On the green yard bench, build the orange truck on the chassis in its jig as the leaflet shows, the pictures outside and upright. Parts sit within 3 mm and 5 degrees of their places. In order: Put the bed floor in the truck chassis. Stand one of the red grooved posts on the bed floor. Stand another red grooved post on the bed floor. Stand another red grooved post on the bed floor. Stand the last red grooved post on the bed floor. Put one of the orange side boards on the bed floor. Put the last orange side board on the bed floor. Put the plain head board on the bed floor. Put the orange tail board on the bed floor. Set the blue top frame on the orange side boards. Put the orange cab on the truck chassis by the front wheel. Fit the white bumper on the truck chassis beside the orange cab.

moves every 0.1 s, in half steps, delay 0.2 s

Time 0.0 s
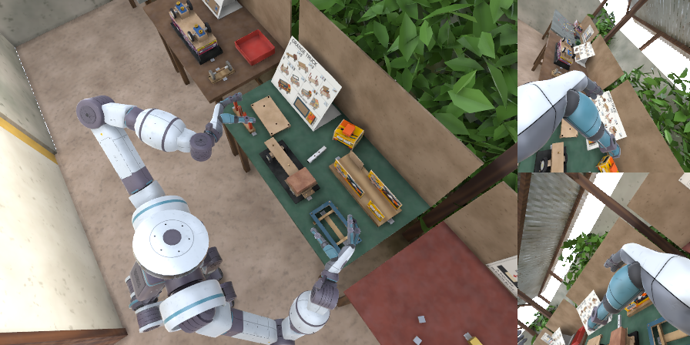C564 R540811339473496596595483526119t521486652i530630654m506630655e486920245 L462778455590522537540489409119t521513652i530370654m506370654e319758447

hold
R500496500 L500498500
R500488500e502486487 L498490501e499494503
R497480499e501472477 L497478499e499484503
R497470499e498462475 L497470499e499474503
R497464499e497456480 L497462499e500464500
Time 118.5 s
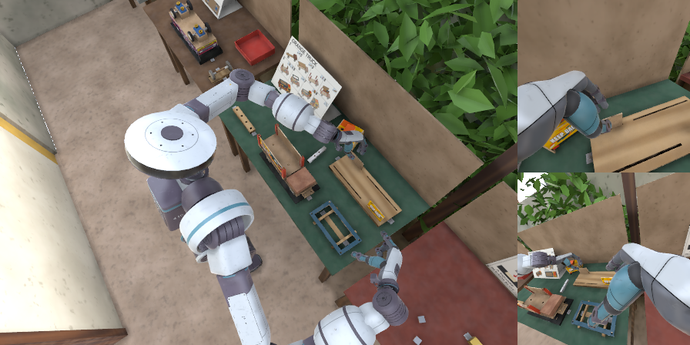C564 R573813322459565564584500554079t521490653i522625654m508554593e477815225 L585868445528592472417509445028t521466653i530418654m505418654e452810508

L498502501
hold
hold
hold
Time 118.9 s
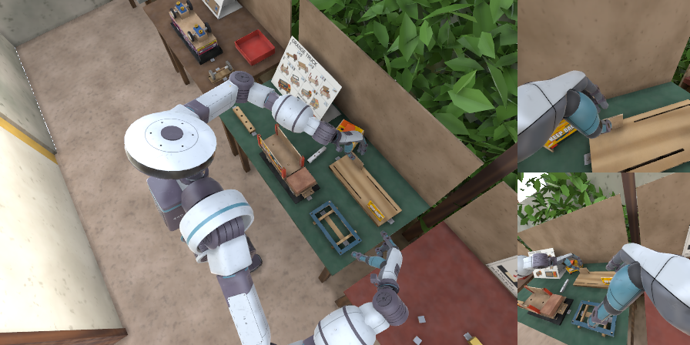C564 R573813322459565564584500554079t521490653i522625654m508554593e477815225 L585868444529592472417509445028t521466653i530418654m505418654e452810508

L501500502
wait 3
L502508499
L506516498t500499500i500501500m500501500
L507526496t500495500i500504500m500504500
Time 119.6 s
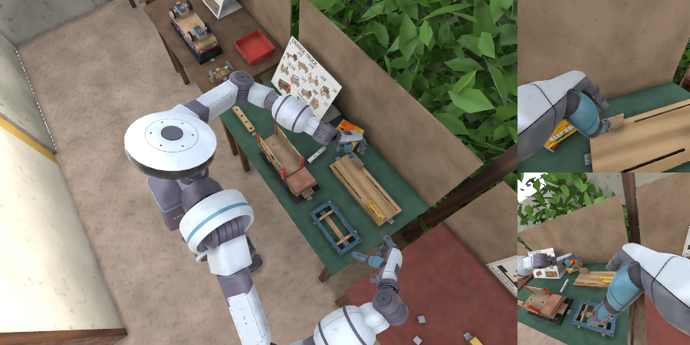C564 R573813322459565564584500554079t521490653i522625654m508554593e477815225 L585869445529592472417509445028t521466653i530418654m505418654e452810508

L509528497e507510489
L508530497i500504500m500504500e507510489
L507526496t500501500i500499500m500499500e505512490
L505524496t501497499i500502499m500501500e503514491
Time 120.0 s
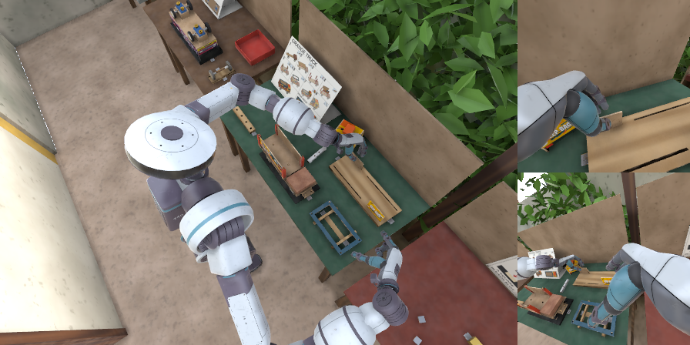C564 R573813322459565564584500554079t521490653i522625654m508554593e477815225 L587874444529592472417509445019t521462653i530422654m505422654e453812506

L503518497t500500501i500501500e504510492
L501510497t500501500i500499500m500499500
Lt500495499i500503500m501501500
Lt500499500i500500501
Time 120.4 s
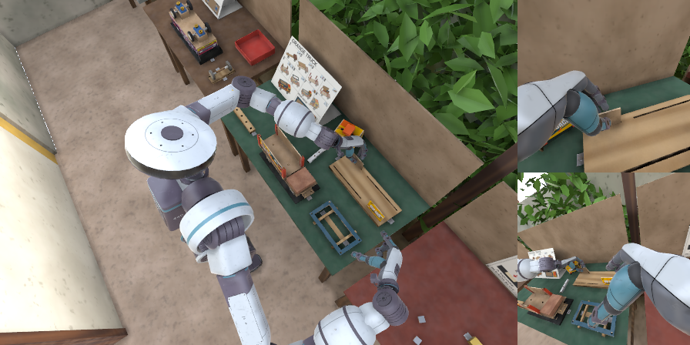C564 R573813322459565564584500554079t521490653i522625654m508554593e477815225 L587878443529592472417510445019t521462653i530423654m505423654e453814504

Lt500497501i500503501m500504501
Lt500498501i500504500m500504500
Lt500496500i500506500m500505500
Lt500495500i500506500m500505500
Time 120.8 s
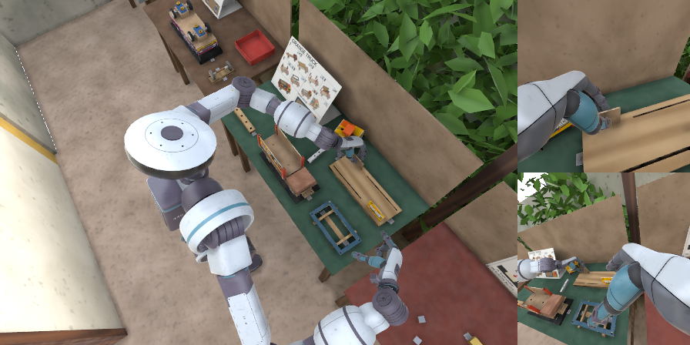C564 R573813322459565564584500554079t521490653i522625654m508554593e477815225 L587878443529592472417510445012t522458653i530426655m506426655e453815504

Lt500495500i500506500m500505500
Lt500495500i500506500m500505500
Lt500497500m500505500
Lt500494498i500505498m500501499
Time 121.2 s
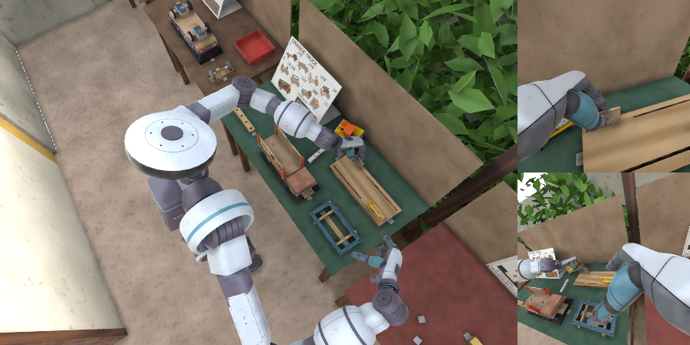C564 R573813322459565564584500554079t521490653i522625654m508554593e477815225 L587878443529592472417510445001t522454654i530432655m506432655e453815504

L502498499t501487495i499508496m500502498
L502490499t502483493i499510495m500503497
L502478499
L500470500t502484495i500512496m500505498
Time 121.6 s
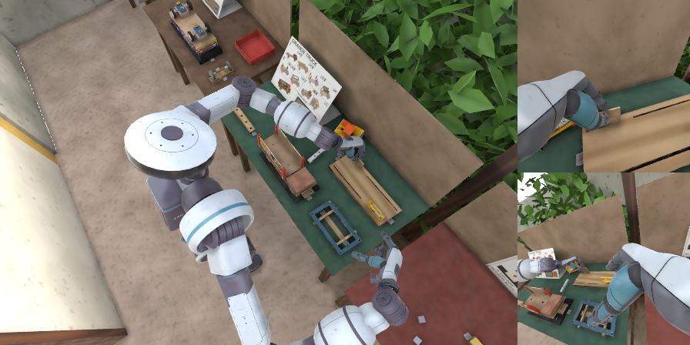C564 R573813322459565564584500554079t521490653i522625654m508554593e477815225 L588877443529592472417510445000t522452653i530433655m506432654e454814504

L500472500
L500482500
hold
hold
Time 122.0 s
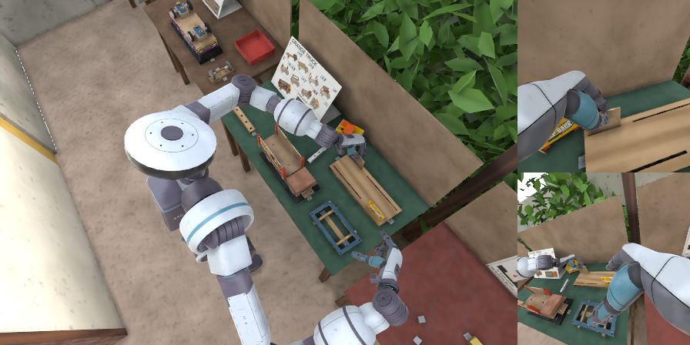C564 R573813322459565564584500554079t521490653i522625654m508554593e477815225 L588872443529592472417510445000t521452653i531434655m505432654e454812505

hold
L491484499e497488509
L478468497500504500500e487478519
L458452495500516500500e472466535
L439448493500528500500e457456548
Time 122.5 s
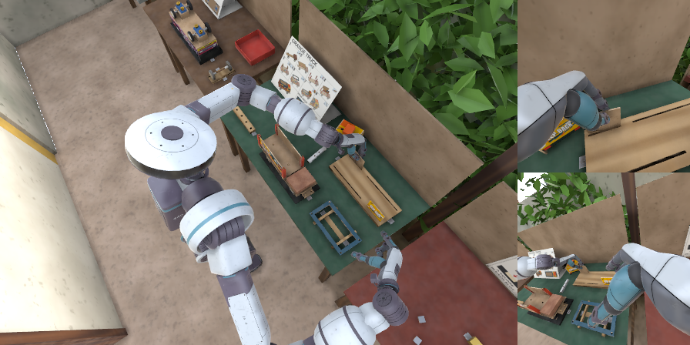C564 R573813322459565564584500554079t521490653i522625654m508554593e477815225 L587870443529592472417510445000t521452653i531434655m505432654e453810507

L422444488499538503500e446442558
L414440489499546503500e443430562
L414442489499550503500e443422557
L416448488497550503500e449420549
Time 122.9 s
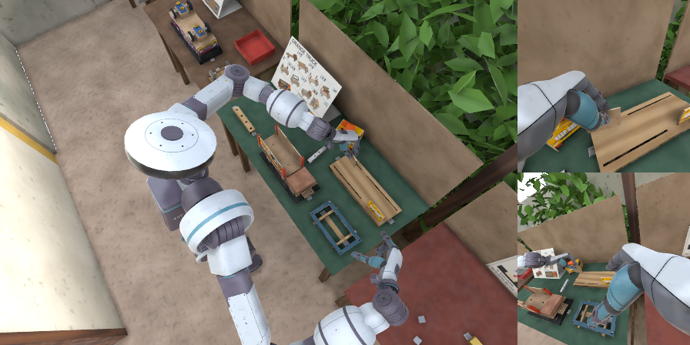C564 R573813322459565564584500554079t521490653i522625654m508554593e477815225 L573859441522592467407509464000t521452653i531434655m505432654e443799518

L424450488497548503500
L431454489499544503500
L437460489499540503500
L442464490499538503500
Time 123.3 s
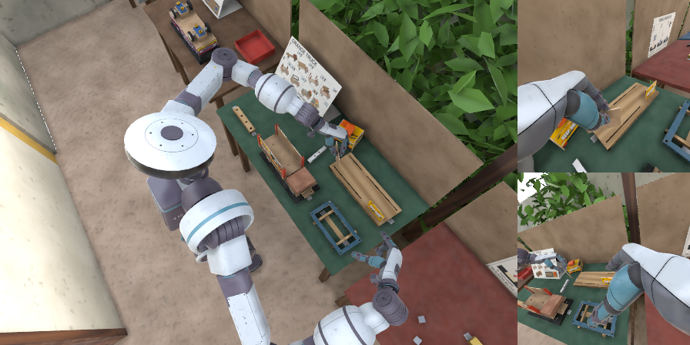C564 R573813322459565564584500554079t521490653i522625654m508554593e477815225 L556848438509592461400508497000t521452653i531434655m505432654e433784527

L446466491499536503500
L447466493499536504500
L442464490499538504500
L437460489499540503500
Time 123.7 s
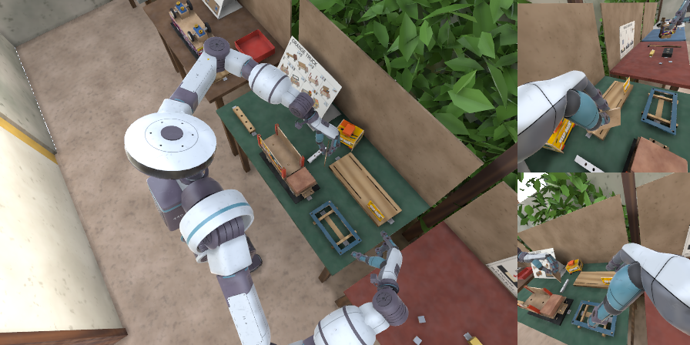C564 R573813322459565564584500554079t521490653i522625654m508554593e477815225 L543840435497592460403507523000t521452653i531434655m505432654e428776530

L430456486499544503500
L421454484499548504500
L412458483499550504500e483496506
L408470483499550504500e485498505
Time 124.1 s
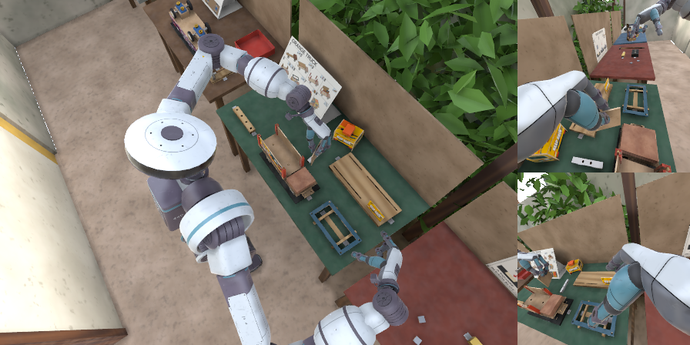C564 R573813322459565564584500554079t521490653i522625654m508554593e477815225 L528832433484591463414506551000t521452653i531434655m505432654e423775532

L418500483499546503500e490512501
L437530488499538503500
L464544493499524504500
L487540498
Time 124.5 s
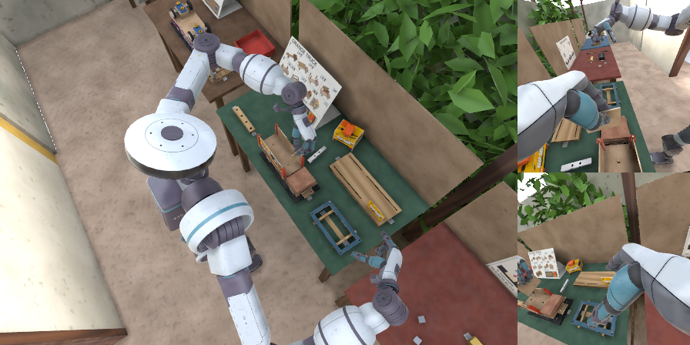C564 R573813322459565564584500554079t521490653i522625654m508554593e477815225 L510828430472591470435506576000t521452653i531434655m505432654e420777532

L497524499501504502500
hold
hold
hold
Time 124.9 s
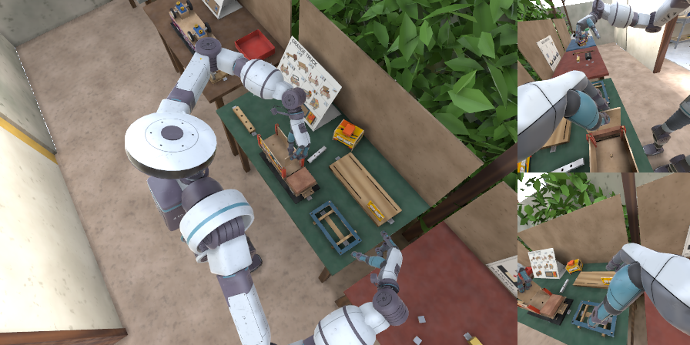C564 R573813323459565564584500554079t521490653i522625654m508554593e477815225 L507835429469591472441505581000t521452653i531434655m505432654e420780532

L501502502
L499506503
L497508503
L497510503
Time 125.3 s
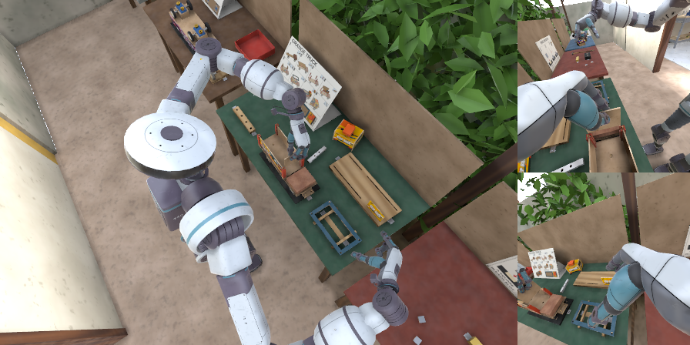C564 R573813322459565564584500554079t521490653i522625654m508554593e477815225 L507835429469591472442505581000t521452653i531434655m505432654e420780532

L497510503
L498512501
L498512501
L500512500
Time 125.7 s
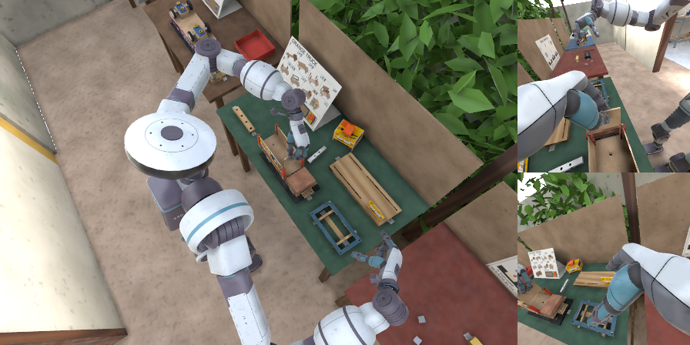C564 R573813322459565564584500554079t521490653i522625654m508554593e477815225 L506837430469591472441505581000t521452653i531434655m505432654e419782532

L500510500
L500510500
L500510500
L500510500
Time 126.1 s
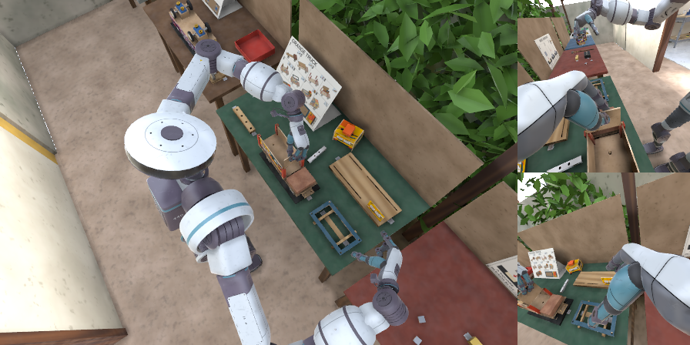C564 R573813322459565564584500554079t521490653i522625654m508554593e477815225 L506839430468591472442505581000t521452653i531434655m505432654e419783532

L500510500
L500508500
hold
L500502500
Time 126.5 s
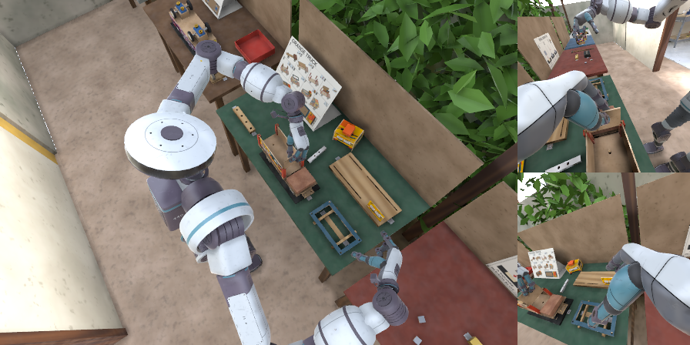C564 R573813322459565564584500554079t521490653i522625654m508554593e477815225 L506842430468591472441505581000t521452653i531434655m505432654e419784531

hold
hold
L500512500
L500524500e502504499
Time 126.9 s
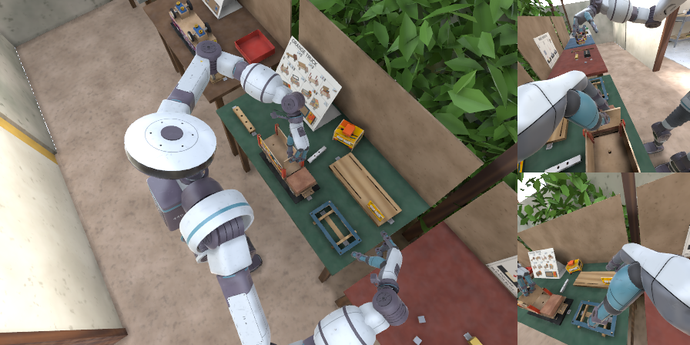C564 R573813322459565564584500554079t521490653i522625654m508554593e477815225 L506842430469591472442505581000t521452653i531434655m505432654e419784531

L500534500
L501534502
L498536501
L498534501
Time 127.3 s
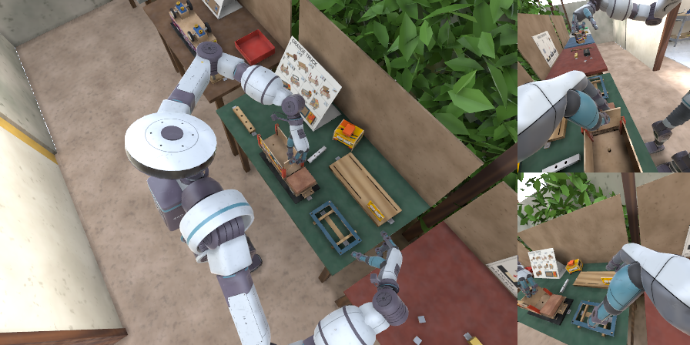C564 R573813322459565564584500554079t521490653i522625654m508554593e477815225 L506849430468591472442505581000t521452653i531434655m505432654e419786531

L500536500
L500536500
L500532500e503508497
L500526500
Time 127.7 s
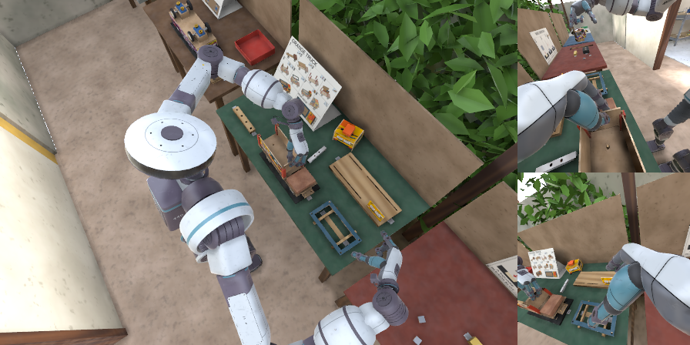C564 R573813322459565564584500554079t521490653i522625654m508554593e477815225 L505857430468591472442505581000t521452653i531434655m505432654e419791530

L500520500
L498518501t502488496i499509496m501505498
Lt501496499i499503499m500502499
Lt500501500i500499500m500499500
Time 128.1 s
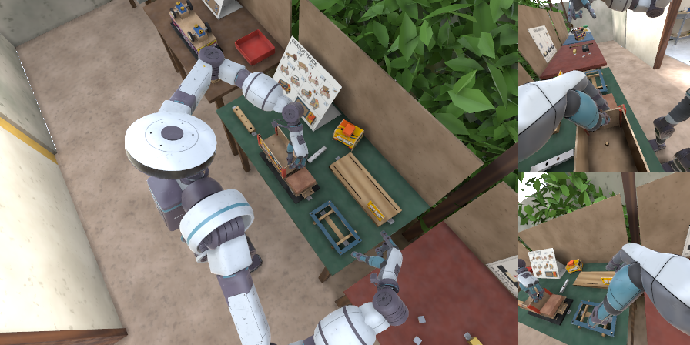C564 R573813322459565564584500554079t521490653i522625654m508554593e477815225 L505861430468591472442505581000t521452653i531434655m506432654e420792530

hold
Lt500501500i500499500m500499500
Li500499500m500499500
Lt500503500i500497500m500497500
Lt500507500i500492500m500494500
Li500492500m500494500
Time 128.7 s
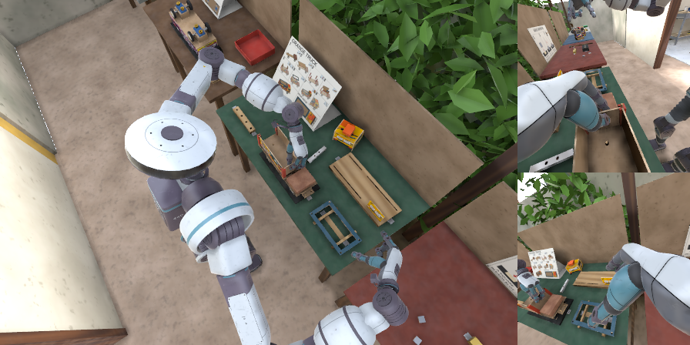C564 R573813322459565564584500554079t521490653i522625654m508554593e477815225 L505861430468591472442505581006t521456653i530430655m506428655e419792530

hold
hold
hold
L502498499
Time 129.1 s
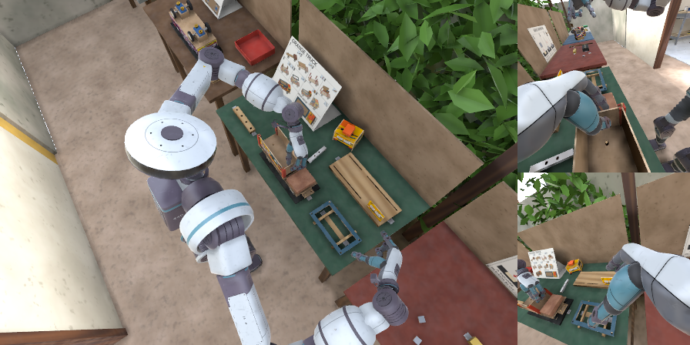C564 R573813322459565564584500554079t521490653i522625654m508554593e477815225 L505861430468591472442505581017t521461653i531423655m506423655e419792530

L505480503t500504500i499497500m500496500
L509462508
L512446511
L511448509
L508464506
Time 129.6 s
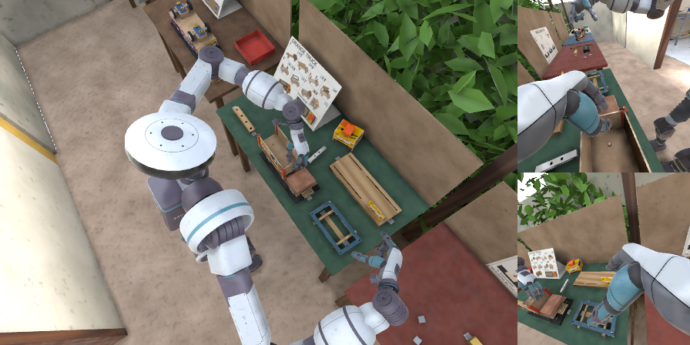C564 R573813322459565564584500554079t521490653i522625654m508554593e477815225 L507852432469591472441505581024t521464653i530420655m505420655e420789530

Le503486501
hold
L501500502
L500498500
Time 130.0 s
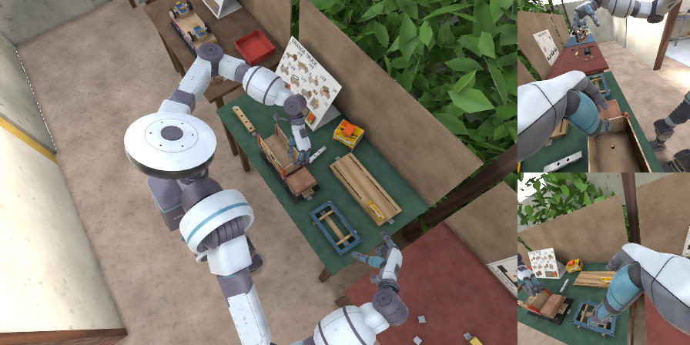C564 R573813322459565564584500554079t521490653i522625654m508554593e477815225 L508849432469591472442505581024t521465653i530420655m505419655e420786531

L503480501t500502500i500498500m500498500
L509460497500496500500
L531444485499486503500
L556438471499476503500
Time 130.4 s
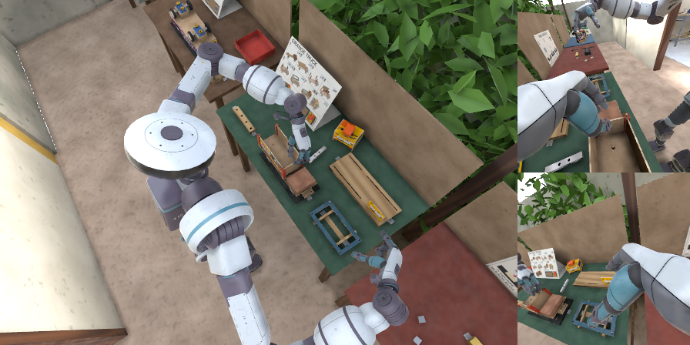C564 R573813322459565564584500554079t521490653i522625654m508554593e477815225 L509845432469591472441505580027t521466653i530419655m505418655e420785531

L582452455497466505500e558470489
L600472445496458506500e570472481
L606494439493454504500e574480475
L602502440492454503500e571480472
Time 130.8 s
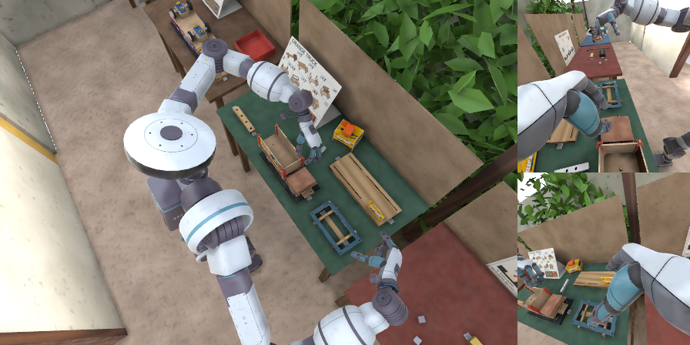C564 R573813322459565564584500554079t521490653i522625654m508554593e477815225 L525836424473589464424503565028t521466653i530418655m505417655e432779528

L589508445494458502500e566482471
L580506450494462500500e562482471
L573506454496464499500
L566510459496466499500
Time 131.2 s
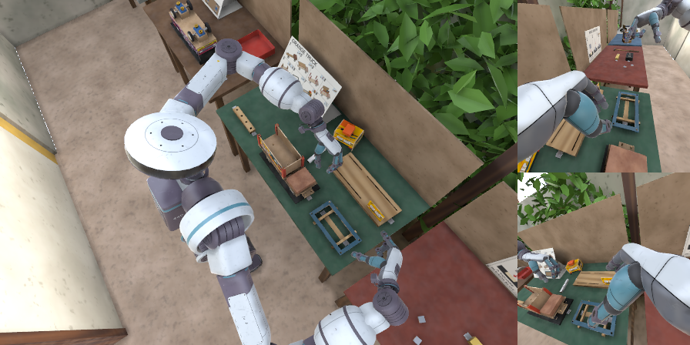C564 R573813322459565564584500554079t521490653i522625654m508554593e477815225 L547837411484587453407502536028t521466653i530418655m505417655e446775522

L562508460496470499500
L561508462496470499500
L563508462496468499500e545526466
L566508459496468499500e546538461
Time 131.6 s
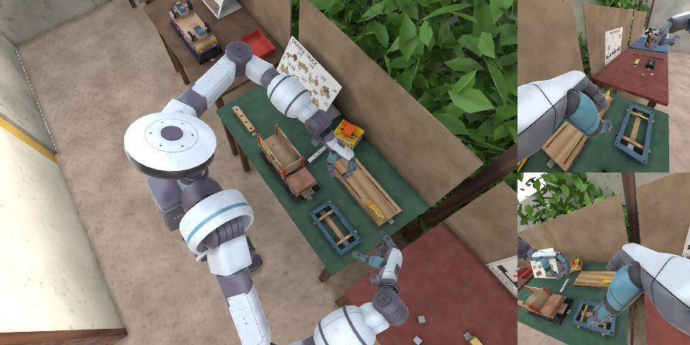C564 R573813322459565564584500554079t521490653i522625654m508554593e477815225 L559838403493585448401502517028t521466653i530418655m505417655e457776515

L573512454494464500500e551556451
L582514449494460500500e555570439
L592526441493454498500e560582421
L597540438493450498500e561592406
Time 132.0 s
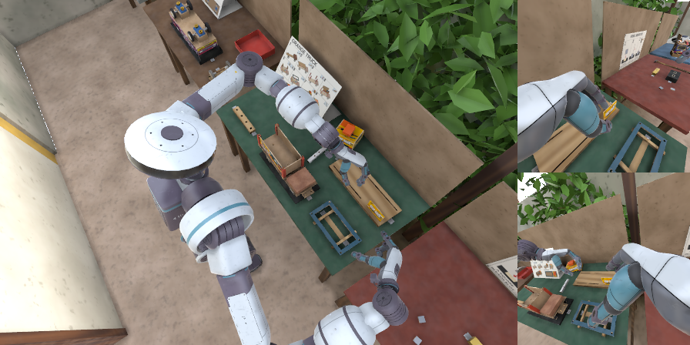C564 R573813323459565564584500554079t521490653i522625654m508554593e477815225 L578841392508583445401501488028t521466653i530418655m505417655e468785505

L587564439493450498500e551606396
L573586448492452496500e537614397
L549600463494456496500e516608410
L524600477496464495500e501596428
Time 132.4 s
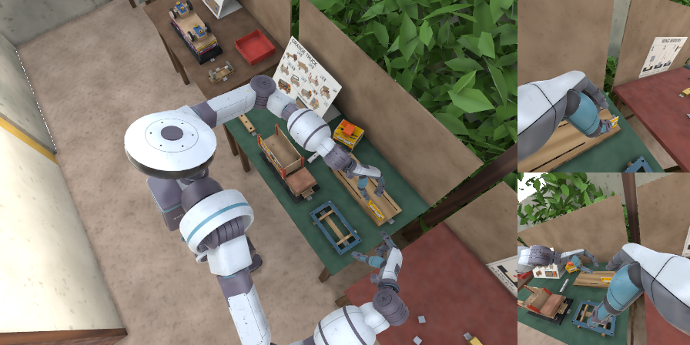C564 R573813322459565564584500554079t521490653i522625654m508554593e477815225 L596854381527580446410500455028t521466653i530418655m505417655e479804485

L508580487499478496500e492570452
L504558492499490498500e492544471
L504530499e495520485
L500516500e498508494
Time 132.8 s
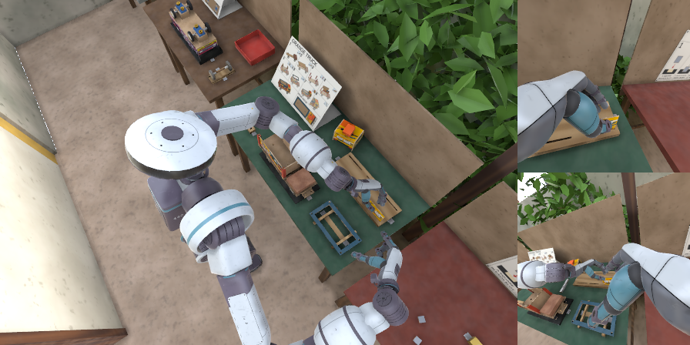C564 R573813322459565564584500554079t521490653i522625654m508554593e477815225 L598868378535579449417501444028t521466653i530418655m505417655e479819474

hold
hold
L504508499500498500500
L510514499t500497500i500504500m500502500
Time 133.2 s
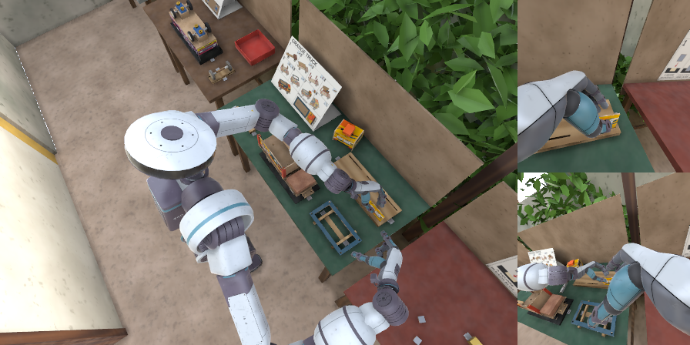C564 R573813322459565564584500554079t521490653i522625654m508554593e477815225 L598870378535579449417501444028t521466653i530418655m505417655e478819473

L513522496t500494500i500506500m500506500
L515524495501498502500t500494500
L513528496t500498499i500504499m500501499
L511526494t501493498i500505498m500502499
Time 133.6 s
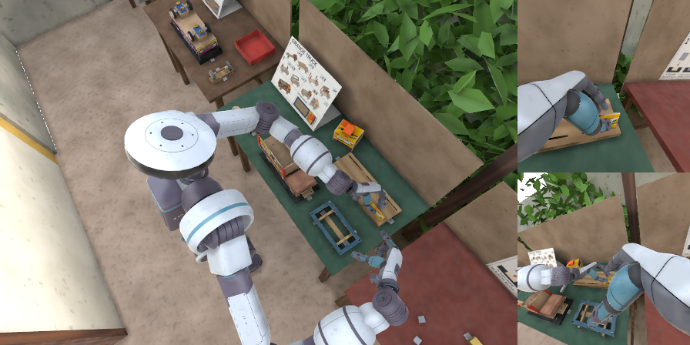C564 R573813322459565564584500554079t521490653i522625654m508554593e477815225 L601874378535579450418501443018t521462653i530423655m505422655e479821470

L508522493t500499500i500500499m500502500e504506486
L506516492e505502490
L503510497i500498501
hold
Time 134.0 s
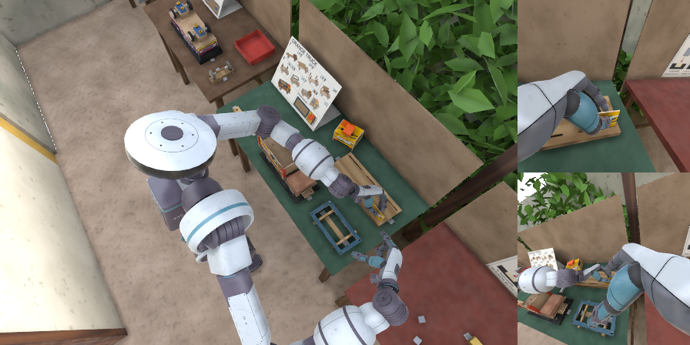C564 R573813322459565564584500554079t521490653i522625654m508554593e477815225 L603879376536579450418500442014t521459653i530425654m506424654e480823467

hold
Lt500498500i500501500m500502500
Lt500495500i500505500m500505500
L500500500t500495500m500505500
Lt500495500i500506500m500505500
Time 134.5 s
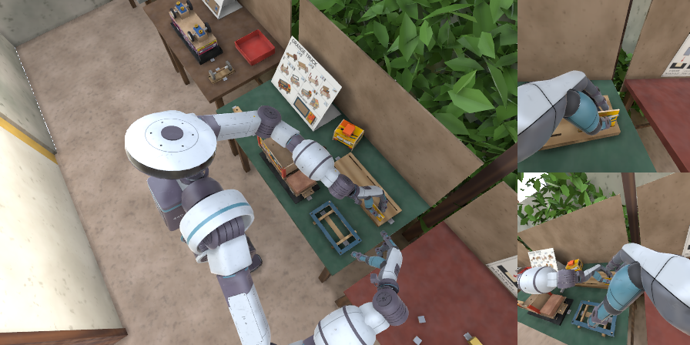C564 R573813322459565564584500554079t521490653i522625654m508554593e477815225 L603879376536579450418500442013t521459653i530425655m506426655e480823467

Lt500496500i500506500m500505500
Lt500496500i500506500m500505500
Lt500499499i500502499m500501499
Lt501493498i500504498m500501499
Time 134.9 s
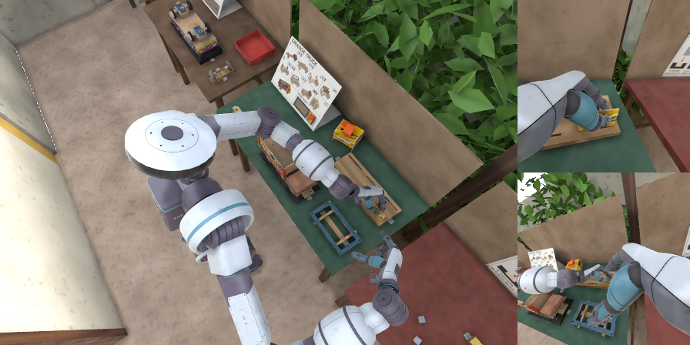C564 R573813322459565564584500554079t521490653i522625654m508554593e477815225 L603879376536579450418501442001t521454654i530432655m505432655e480823467

L500498500t501486495i500507497m501503498
L500488500t502483494i500510496m501505498
L500478500
L500472500i499511496
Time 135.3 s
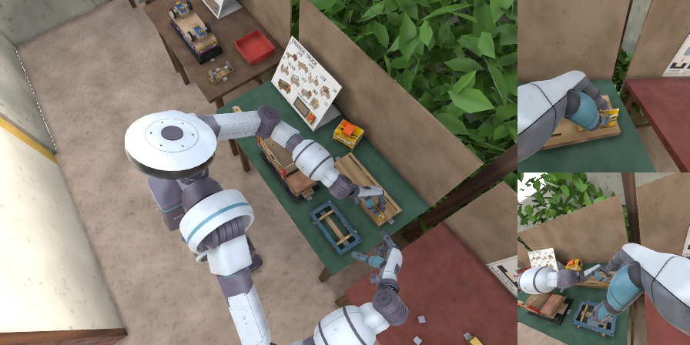C564 R573813322459565564584500554079t521490653i522625654m508554593e477815225 L603878376536579450418500442000t522452653i530433655m506433654e480823467

L500472500
L500482500m500505497
hold
hold
